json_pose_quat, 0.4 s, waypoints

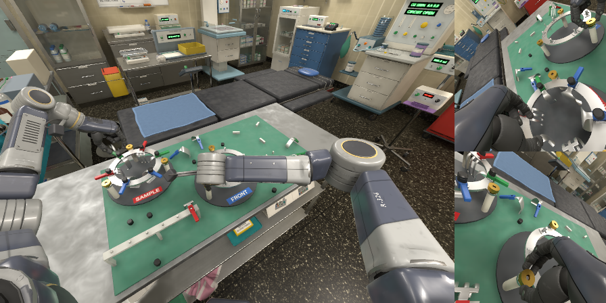R 478 95 105, 0 1 -100, 98 22 1, 20, tips 13 29 124, 24 64 125, 7 63 125, -10 42 56, -22 42 51. L 563 441 179, 0 0 -100, -62 79 0, 17, tips 15 -24 124, 15 -70 126, 7 -43 75, -10 -40 66, -21 -39 60. Base. Camera 117 6 605, 73 4 -68, 6 -100 0
{"right": {"position": [0.478, 0.095, 0.105], "rotation": [0.000, -0.626, -0.780, -0.003], "gripper": 0.020, "thumb": [0.013, 0.029, 0.124], "index": [0.024, 0.064, 0.125], "middle": [0.007, 0.063, 0.125], "ring": [-0.010, 0.042, 0.056], "little": [-0.022, 0.042, 0.051]}, "left": {"position": [0.563, 0.441, 0.179], "rotation": [0.002, -0.327, 0.945, 0.001], "gripper": 0.017, "thumb": [0.015, -0.024, 0.124], "index": [0.015, -0.070, 0.126], "middle": [0.007, -0.043, 0.075], "ring": [-0.010, -0.040, 0.066], "little": [-0.021, -0.039, 0.060]}, "base": [0.000, 0.000, 0.000]}

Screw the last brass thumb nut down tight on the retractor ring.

{"right": {"position": [0.480, 0.098, 0.106], "rotation": [0.002, -0.837, -0.548, -0.001], "gripper": 0.005, "thumb": [0.019, 0.043, 0.120], "index": [0.023, 0.059, 0.124], "middle": [0.006, 0.057, 0.123], "ring": [-0.010, 0.044, 0.055]}, "left": {"position": [0.563, 0.442, 0.179], "thumb": [0.015, -0.025, 0.125], "index": [0.014, -0.069, 0.126], "middle": [0.006, -0.043, 0.075], "ring": [-0.011, -0.040, 0.066]}}
